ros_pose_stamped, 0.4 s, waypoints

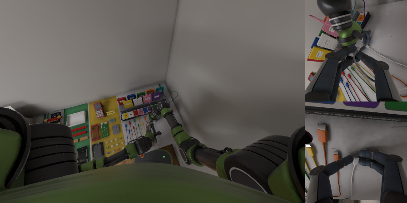R 412 8 3, 1 0 -100, 50 -86 0, 12, tips 0 -15 130, 12 14 131, -12 14 131. L 324 19 131, 84 -2 -54, -44 -61 -66, 0, tips 0 7 144, 12 -7 147, -12 5 141. Base. Head 3 62. Camera 96 4 953, 47 2 -88, 5 -100 0
right_pose: {position: {x: 0.4122, y: 0.0080, z: 0.0033}, orientation: {x: -0.965, y: -0.261, z: -0.004, w: 0.000}}
right_gripper: {position: 0.0119}
right_thumb: {thumb_x: 0.0000, thumb_y: -0.0150, thumb_z: 0.1296}
right_index: {index_x: 0.0115, index_y: 0.0141, index_z: 0.1307}
right_middle: {middle_x: -0.0115, middle_y: 0.0139, middle_z: 0.1310}
left_pose: {position: {x: 0.3244, y: 0.0187, z: 0.1306}, orientation: {x: -0.785, y: 0.392, z: -0.433, w: 0.203}}
left_gripper: {position: 0.0000}
left_thumb: {thumb_x: 0.0000, thumb_y: 0.0069, thumb_z: 0.1436}
left_index: {index_x: 0.0115, index_y: -0.0068, index_z: 0.1467}
left_middle: {middle_x: -0.0115, middle_y: 0.0045, middle_z: 0.1410}
base: {forward: 0.0000, left: 0.0000, turn_left: 0.000}
head: {pan: 0.049, tilt: 1.080}

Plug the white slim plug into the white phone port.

right_pose: {position: {x: 0.4121, y: 0.0080, z: 0.0033}, orientation: {x: -0.965, y: -0.261, z: -0.003, w: 0.000}}
right_gripper: {position: 0.0000}
right_thumb: {thumb_x: 0.0000, thumb_y: -0.0079, thumb_z: 0.1296}
right_index: {index_x: 0.0115, index_y: 0.0057, index_z: 0.1308}
right_middle: {middle_x: -0.0115, middle_y: 0.0095, middle_z: 0.1310}
left_pose: {position: {x: 0.3235, y: 0.0185, z: 0.1315}, orientation: {x: -0.787, y: 0.396, z: -0.427, w: 0.204}}
left_thumb: {thumb_x: 0.0000, thumb_y: -0.0204, thumb_z: 0.1273}
left_index: {index_x: 0.0115, index_y: 0.0299, index_z: 0.1189}
left_middle: {middle_x: -0.0115, middle_y: 0.0209, middle_z: 0.1298}
base: {forward: 0.0002, left: -0.0001, turn_left: 0.000}
head: {pan: 0.048, tilt: 1.079}
